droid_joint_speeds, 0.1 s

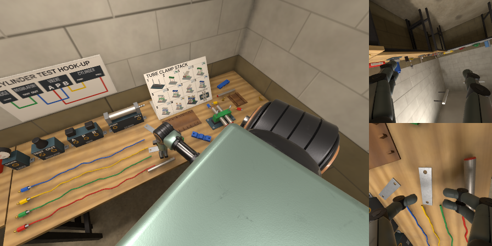R joints -3 2 94 1 -75 -149, 463 -254 50, 27 -1 -96, -82 51 -24, 46, tips 0 -33 134, 12 30 131, -12 29 131. L joints -42 21 104 -73 -51 5, 302 502 133, 63 72 -29, -65 70 30, 126, tips 0 75 145, 12 -74 147, -12 -74 147. Torso joints 932. Base. Head -47 54. Camera 100 -53 824, 40 -43 -81, -73 -68 0

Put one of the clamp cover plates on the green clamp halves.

[0.84, 0.00, -1.29, 0.04, -0.29, 0.00, 0.67, 0.000, 0.019, 0.022, 0.000, -0.034, -0.015, 0.000, -0.038, -0.012, -0.01, 0.00, 0.01, -0.01, 0.00, 0.02, 0.00, 0.000, 0.000, 0.000, 0.000, 0.000, 0.000, 0.000, 0.000, 0.000, 0.000, 0.000, 0.000, 0.00, 0.00, 0.00]
